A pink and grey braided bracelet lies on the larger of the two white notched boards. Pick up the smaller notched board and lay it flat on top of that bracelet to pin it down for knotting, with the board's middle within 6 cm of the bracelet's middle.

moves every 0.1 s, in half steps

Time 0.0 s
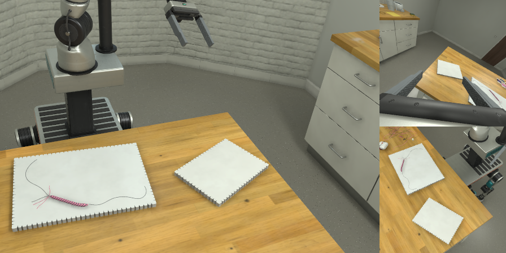C536 R521657590547552428428475435128e426567606

hold
R500502496
R503506489503502501500
R505514475504504500500
R508524460507506501500
R513534442510508502500
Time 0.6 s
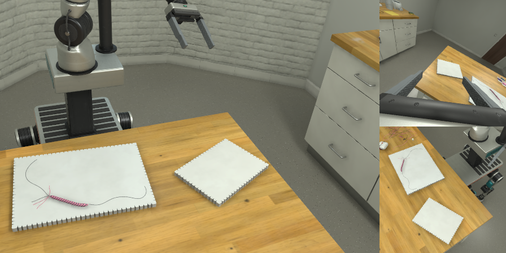C536 R521659586545553429427476436128e427568605

R517544424514508502500
R522552408516510501500
R524558393519512502500
R524564386521514501500
R525566383522516502500
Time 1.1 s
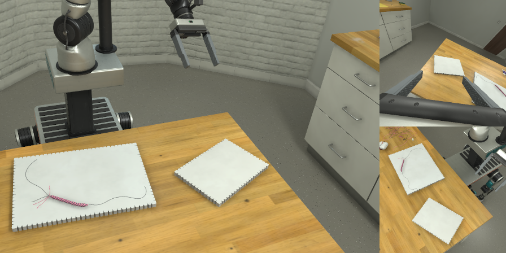C536 R526669568539562432422482439128e432569600

R527566382521516501500
R527566382521514501500
R527566382521514501500
R526566381521514501500
R527566382522514502500
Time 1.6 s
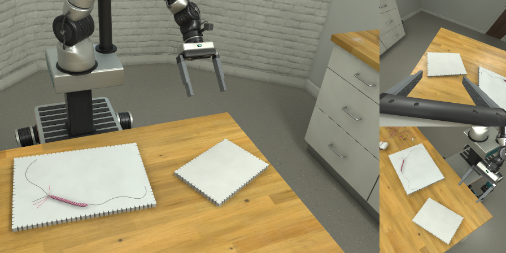C536 R531682545531572438416490446128e442574589

R527566382522514502500
R527566382521514501500
R527566382521516501500
R525564388521514501500
R524560393521514501500
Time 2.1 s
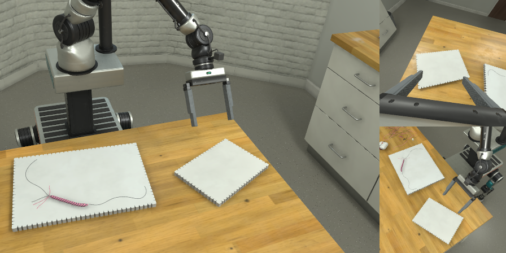C536 R537696521523581446411496455128e452584574

R520552408518512500500
R519544423513510500500
R514532441509506500500
R509524457506504499500
R505514475
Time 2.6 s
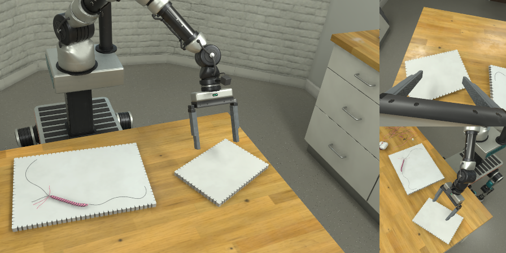C536 R540704506520586453408499460128e457594561

R503506487502502499500
hold
hold
hold
R503504492
R505506479
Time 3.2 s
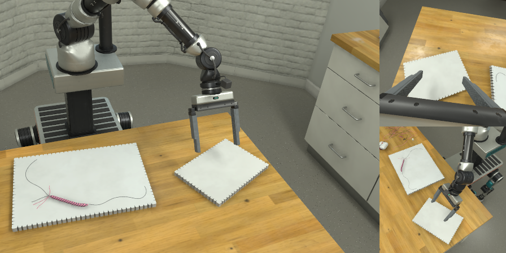C536 R541705504520586454408500461128e457595559

R509512457497500499500
R513516435
R517524415496500497500
R522528399496500497500
R523530391494500497500
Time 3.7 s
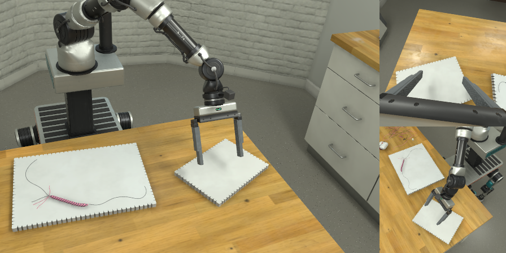C536 R543709491520586452408500461128e459602553

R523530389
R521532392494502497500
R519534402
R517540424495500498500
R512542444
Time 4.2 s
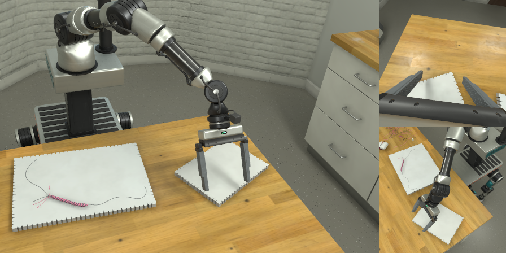C536 R547715472521584450408500462128e463618544

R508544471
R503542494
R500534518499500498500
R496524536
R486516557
